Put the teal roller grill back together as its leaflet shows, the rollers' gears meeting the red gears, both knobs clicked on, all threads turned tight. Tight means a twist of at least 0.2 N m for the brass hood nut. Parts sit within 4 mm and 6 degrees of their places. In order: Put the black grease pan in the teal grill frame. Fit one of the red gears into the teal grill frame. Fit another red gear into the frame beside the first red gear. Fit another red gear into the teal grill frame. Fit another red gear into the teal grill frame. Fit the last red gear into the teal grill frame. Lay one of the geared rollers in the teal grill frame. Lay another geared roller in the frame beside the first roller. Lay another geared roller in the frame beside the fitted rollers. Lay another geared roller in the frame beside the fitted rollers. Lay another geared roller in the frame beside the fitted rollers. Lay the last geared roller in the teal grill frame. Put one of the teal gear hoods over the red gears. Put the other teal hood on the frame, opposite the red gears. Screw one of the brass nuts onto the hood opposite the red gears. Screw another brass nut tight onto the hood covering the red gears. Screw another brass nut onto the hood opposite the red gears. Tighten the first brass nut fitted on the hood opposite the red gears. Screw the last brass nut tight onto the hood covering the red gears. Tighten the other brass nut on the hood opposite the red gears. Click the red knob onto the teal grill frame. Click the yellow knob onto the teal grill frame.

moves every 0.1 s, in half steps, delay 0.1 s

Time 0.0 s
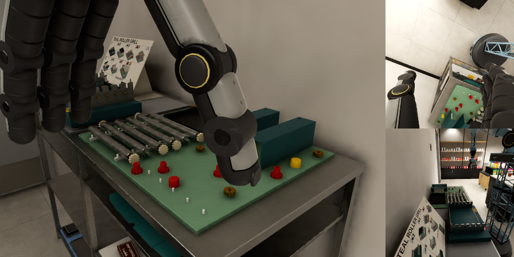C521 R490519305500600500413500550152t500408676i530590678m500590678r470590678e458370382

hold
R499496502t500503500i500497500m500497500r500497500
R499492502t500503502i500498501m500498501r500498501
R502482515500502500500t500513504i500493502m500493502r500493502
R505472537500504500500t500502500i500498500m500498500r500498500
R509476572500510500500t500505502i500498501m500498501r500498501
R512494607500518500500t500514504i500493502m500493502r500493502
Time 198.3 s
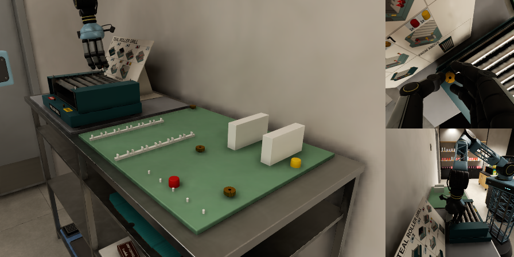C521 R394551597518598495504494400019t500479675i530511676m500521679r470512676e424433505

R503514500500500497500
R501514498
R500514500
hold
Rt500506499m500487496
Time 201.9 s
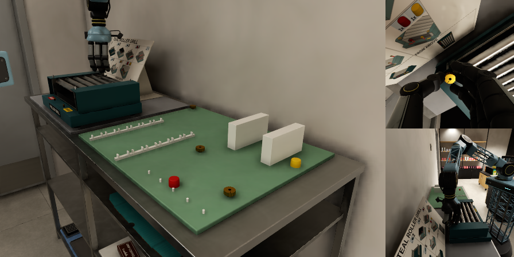C521 R396554597497600495504495400018t500479675i530511676m500521679r470512676e434440500

hold
R500502497t500503499m500493498
R500500497t500499500m500499500r500501500
Ri500501500m500501500
Rt500499500r500502500
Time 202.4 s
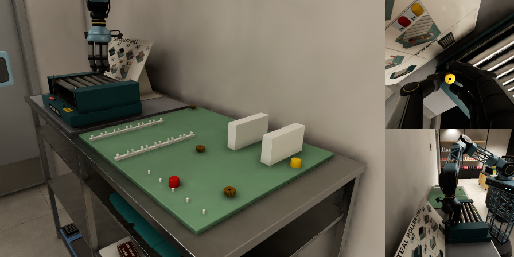C521 R396554597497600495504495400020t500478676i530511676m500521679r470511676e434440500

R498498499501500498500i500502500m500501500r500502500e505502497
R498496499505500497500t500499500i500502500m500501500r500503500e504494493
R500496497507500495500t500495499i500506500m500505499r500506500
R498494496507500495500t500490500i500513501m500507499r500513501
Rt500490499i500514501r500514501
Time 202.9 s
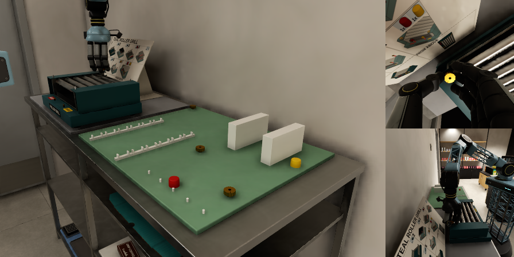C521 R396553597499600498504498400027t500474676i530515676m500525679r470516676e435437498

Rt500494500i500511501
R500500500t500499500m500501500r500506501
hold
Ri500499501m500498500r500499501
Rt500504500i500496500m500495500r500495500
Rt500504500m500495500
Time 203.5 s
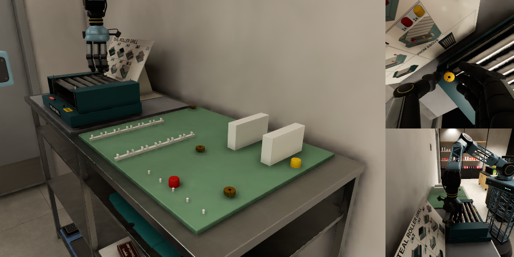C521 R396553597500600499504499400037t500468676i530528678m500528678r470528678e435437498

Rt500504500i500495500m500495500r500495500
Rt500504500i500495500m500495500r500495500
Rt500504500m500495500r500495500
Rt500504500i500495500m500495500r500495500
Rt500504500i500495500m500495500r500495500
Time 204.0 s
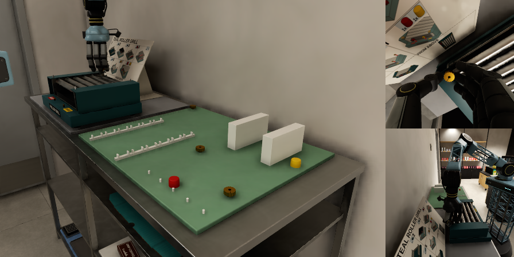C521 R396553597500600499504499400023t500474675i530521678m500521678r470520678e435437498

Rt500504501i500495500m500499500r500495500
Rt500499500i500495500r500495500
Rt500501500i500499500m500498499r500499500
Rt500504498i500499499m500495498r500499499
Rt500508498i500498499m500494498r500498499
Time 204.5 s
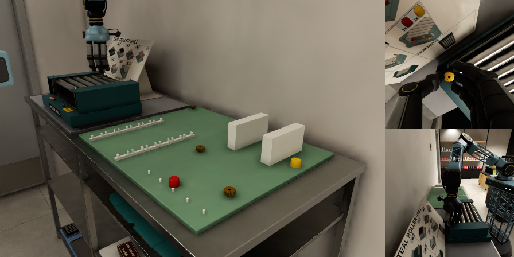C521 R396553597500600499504499400020t500476676i530515677m500520678r470514677e435437498

Rt500510497i500497499m500493498r500497499
Rr500497499
R500500500500506500500i500498499m500492498
R501500498500516500500i500498499r500498499
R500500497500540500500m500491497
R498500499500562500500t500508497
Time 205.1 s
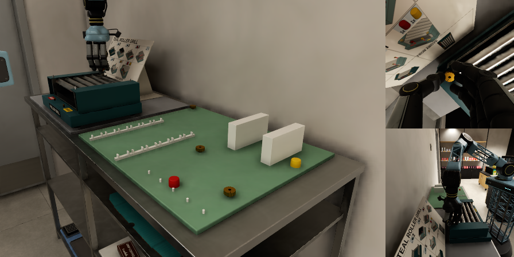C521 R396553597500600500490500400019t500478675i530512676m500520679r470511676e433436498

R498500499500580500500
R498500499501590498500m500491498e475472504
R498500499501594498500
R497500500500594500500
R499500502500594500500
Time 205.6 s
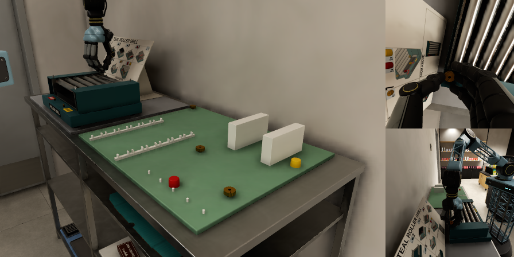C521 R395553597500600500423500436018t500478675i530511676m500520679r470511676e426428500

R499500502500594500500
R499500502502594501500
R499500502502596501500e465476506
R499500502501596498500
R499500502500598500500
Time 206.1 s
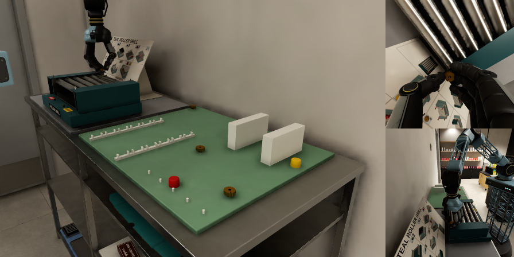C521 R395553597500600500401500516018t500478675i530511676m500520679r470511676e416421502

R499500502500598500500
R500500503500598500500e461480511
R500500503500598500500
R500502503500600500500
R500500503500600500500
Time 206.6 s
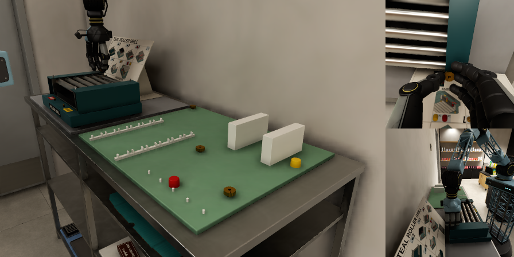C521 R395553597499600500450500586018t500478675i530511676m500520679r470511676e406415504

R500500503501600498500
R502500501501602498500e458486511
R502500501500602500500
R502502501500602500500
R502502501500602500500
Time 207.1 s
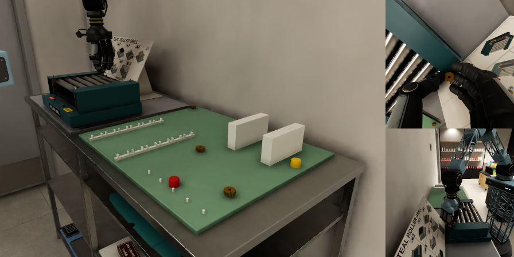C521 R396553597500600500537500593018t500477675i530511676m500519679r470511676e394411507

R502500501500602500500
R503500500500602500500
R503500500501604498500
R501502498500604497500
R501502498498604499500
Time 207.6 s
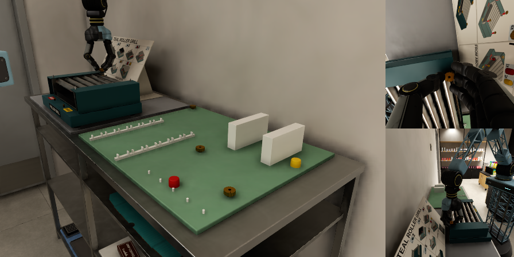C521 R396553597500600500597500526018t500477675i530511676m500519679r470511676e382409510

R501502498500602500500e460498510
R501500498500602500500
R501500498500604500500
R498502499498604499500
R498502499498604499500
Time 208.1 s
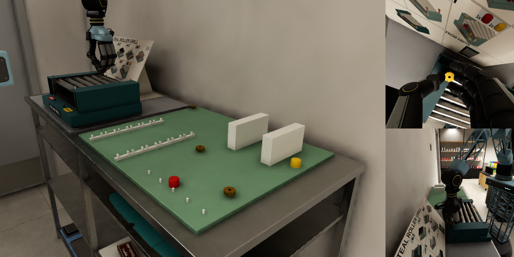C521 R396553597500600500579500438018t500478675i530511676m500520679r470511676e370409512

R498502499500602500500
R498502499501602498500
R500500497500596497500t500508498m500490496e458506508
R498502499498586499500
R498502499500558500500
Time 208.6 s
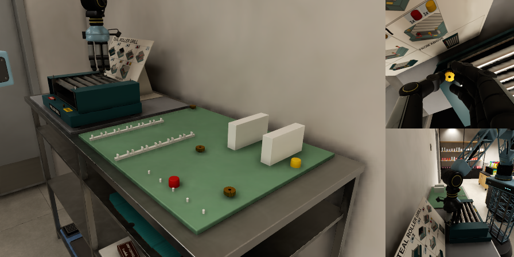C521 R396553597500600500504500400018t500478675i530511676m500520679r470511676e359411515

R498500499500530500500
R498500499500512500500
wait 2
R498500499t500506498m500493497
Rt500502499m500497499
R498498499t500499500m500501500
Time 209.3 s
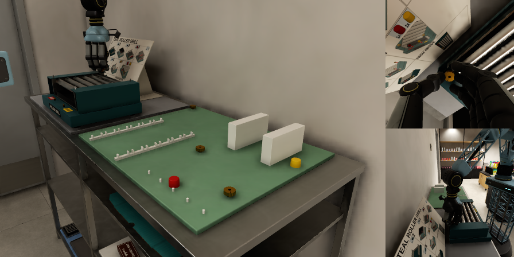C521 R396553597500600500489500401020t500477676i530511676m500520679r470511676e357411515

Ri500501500r500501500
R498498499500492500500t500499500i500502500m500501500r500502500
R500498500500482500500t500499500m500501500
R503496500500454500500t500497500i500504500m500503500r500504500
R503494500500428500500t500493500i500510501m500506500r500510501
R503492500500408500500t500491500i500514501m500508499r500515501
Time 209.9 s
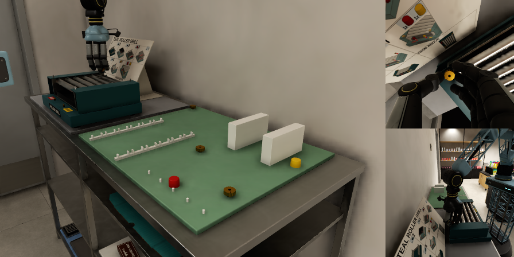C521 R396552597500600500519500402027t500473676i530516676m500524679r470515676e361410514

R503494500500400500500t500494500i500512501m500506499r500513501
R502498501500396500500t500498500i500508501r500508501
R502500501499396502500m500501500r500504501
R500498500499396502500
R503498500500396500500
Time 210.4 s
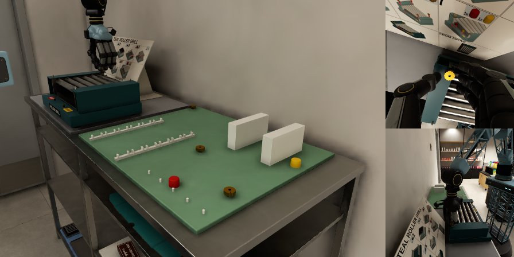C521 R396552597500600499590500456038t500468676i530528678m500529678r470528678e372408511

R502500501500396500500e553500488
R502500501500396500500
R502500501499398502500
R500500500500398503500
R497500500500396503500
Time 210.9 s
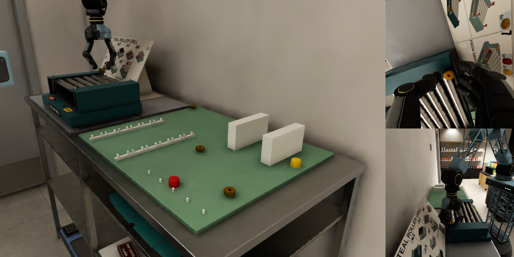C521 R396552597500600500589500545038t500468676i530528678m500529678r470529678e384409508

R500500500500396500500
R499500502500396500500
R497500500500398500500
R500500500499398502500e553514488
R500500500499398502500
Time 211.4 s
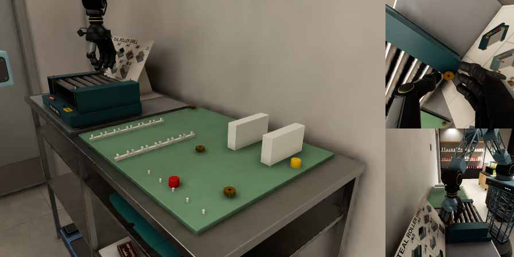C521 R395552597500600500517500599038t500468676i530528678m500529678r470529678e396411506

R500500500500398500500
R498502499500398500500
R498500499500398500500
R500500500499400502500e549522490
R500500500499400502500
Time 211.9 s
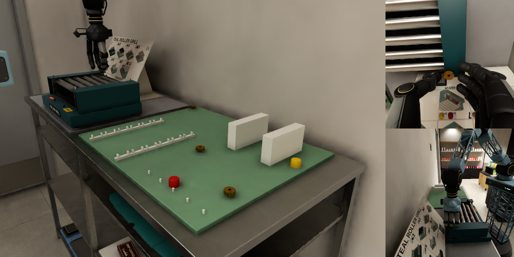C521 R395552597500600500432500573038t500468676i530528678m500529678r470529678e408416503

R500500497500400500500
R498500499500402500500
R498500499500402500500e545528492
R500500500500402500500
R501502498500404500500
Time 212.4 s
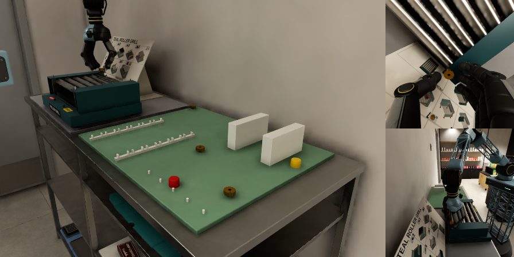C521 R395552597500600500400500493038t500468676i530528678m500529678r470529678e419422501

R500500497500404500500
R500502497499404502500
R501500498499404502500e538534493
R503502500500406500500
R500502500500406500500e534534495
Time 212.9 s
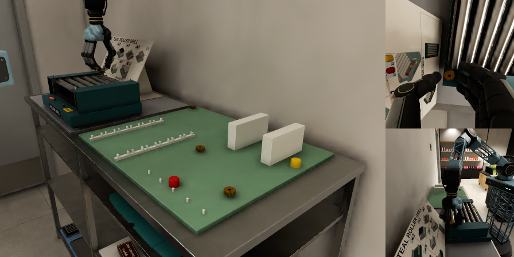C521 R395552597500600500440500420038t500468676i530528678m500529678r470529678e428429499

R500504500500408500500
R501506498500414500500
R501508498500422500500e524532497
R500506500500446500500e518526497
R500504500500472500500
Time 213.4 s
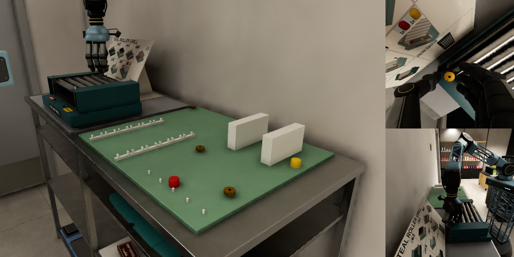C521 R396553597500600500506500400038t500468676i530528678m500529678r470529678e435437498

R500500500500490500500
hold
hold
hold
Rt500504500i500497500m500496500r500496500
Rt500505500i500496500m500495500r500495500
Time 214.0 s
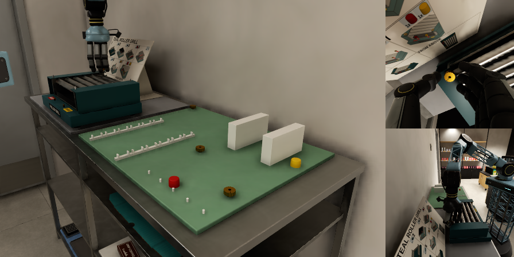C521 R396553597500600500511500401036t500469676i530528678m500529678r470528678e435438498

Rt500505500i500496500m500495500r500495500
Rt500505500i500496500m500495500r500495500
Rt500505500i500496500m500495500r500495500
Rt500505500i500496500m500495500r500495500
Rt500505500i500496500m500495500r500495500
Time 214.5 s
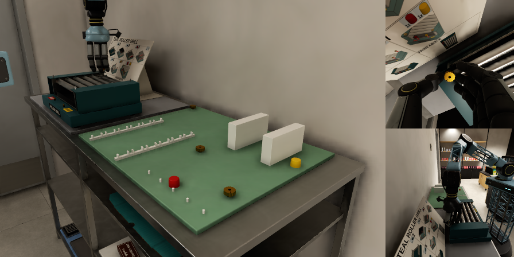C521 R396553597500600500511500401022t500476676i530522678m500522678r470520678e435438498

Rt500501500i500496500m500499500r500495500
Ri500496501r500495500
Rt500499499i500496500m500500499r500495500
Ri500495500
Rt500503499i500499499m500497499r500500499
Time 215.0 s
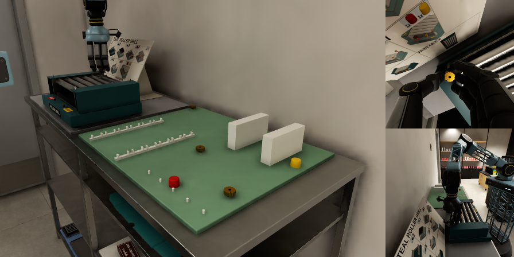C521 R396553597500600500510500401023t500476676i530516678m500522678r470514678e435438498

Rt500507498i500499499m500495499r500499499
Rt500510497i500498498m500494498r500497498
R500500500500504500500t500510497i500497499m500493498
R501500498500508500500
R501498498500526500500
R500500497500552500500
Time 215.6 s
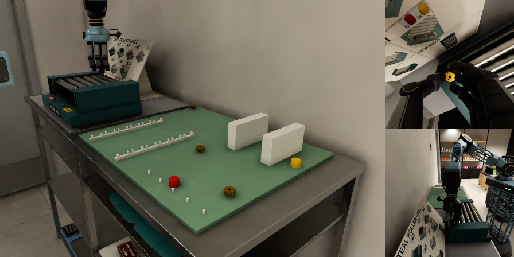C521 R396553597500600500506500400019t500478675i530513676m500521678r470511676e434437498

R500500497500574500500
R498498499500588500500e475472504
R498500499500594500500
R501500498500596500500
R498500499500596500500e468470506
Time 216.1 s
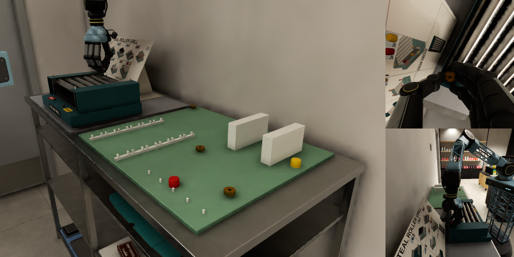C521 R396553597499600500440500420019t500479675i530513676m500521678r470511676e428430499

R498498499500596500500
R498500499500596500500m500492498
R498500499500596500500
R498500499500596500500e462474509
R500500500500598500500
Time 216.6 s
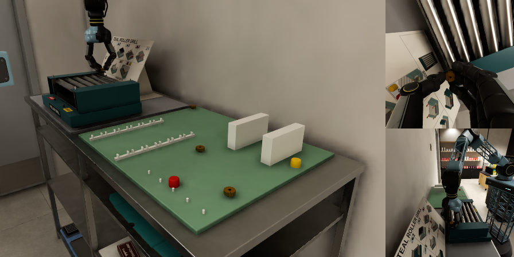C521 R396553597500600500400500494019t500479675i530513676m500521678r470511676e418422501

R499500502500598500500r500499500
R499500502500598500500
R499500502500600500500e460478510
R499500502500600500500
R499500502500600500500
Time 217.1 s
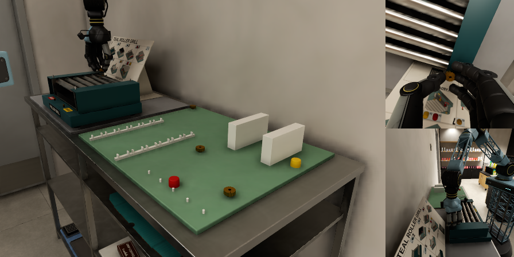C521 R396553597500600500432500573019t500479675i530512676m500521678r470510676e408416504

R499500502500602500500
R499500502501602498500
R499500502501602498500e457486510
R500500503500602500500
R502500501500604500500
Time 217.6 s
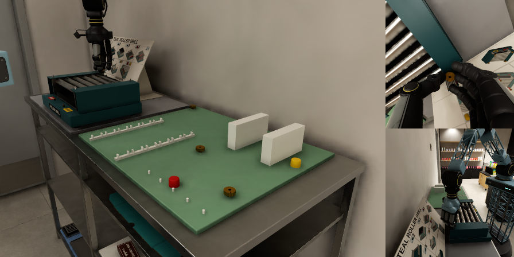C521 R396553597500600500516500599019t500479675i530512676m500521678r470510676e396412506

R502500501500604500500
R499500502501604498500
R502500501501604498500m500492497
R501500501500604500500
R502500501500604500500
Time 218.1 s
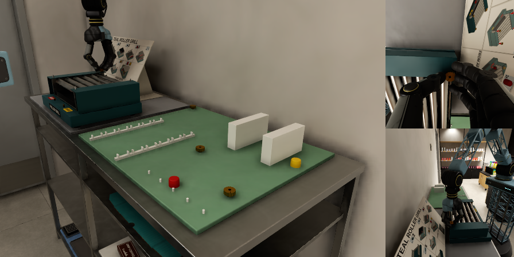C521 R396553597500600500589500546018t500479675i530512676m500521678r470510676e383409509

R502500501500604500500
R501500498500604497500e455498511
R501500498498604499500
R501500498500604500500
R501500498500604500500
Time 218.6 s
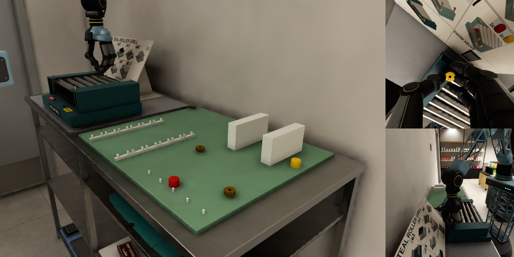C521 R396553597500600500590500456018t500479675i530512676m500521678r470510676e372409512

R501500498500606497500
R501502498498606499500
R501500498500600500500
R501500498500594500500
R500500497498574499500
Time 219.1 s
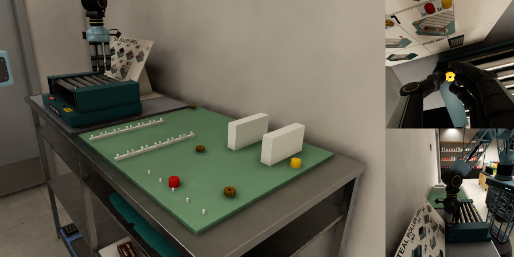C521 R396553597499600500519500402018t500479675i530512676m500521678r470510676e360411515

R500500497498546499500
R500500497500520500500
R500500497500506500500
hold
hold
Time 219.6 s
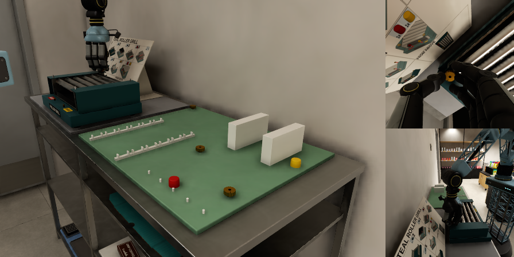C521 R396553597500600500489500401018t500479675i530512676m500521678r470510676e356411516

Rt500506498m500494498
R500498497t500502499m500498499
Rt500499500m500501500
Ri500501500r500501500
R498500499500492500500t500499500i500502500m500501500r500502500
R500498500500482500500m500501500
R500496500500454500500t500497500i500504500m500503500r500504500
